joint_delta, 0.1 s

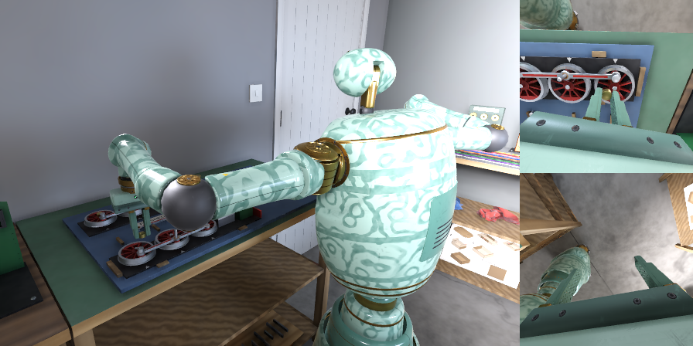R joints 106 135 -77 131 144 -130 -121, 169 -530 132, 2 -2 -100, -27 -96 1, 98. L joints 113 91 -97 101 -127 116 -40, 400 527 90, -1 -1 -100, 20 98 -2, 17. Torso joints 256. Base. Camera -324 817 508, 67 -66 -33, -70 -72 1

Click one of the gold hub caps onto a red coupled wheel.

L480505488481514452518483 B500500500
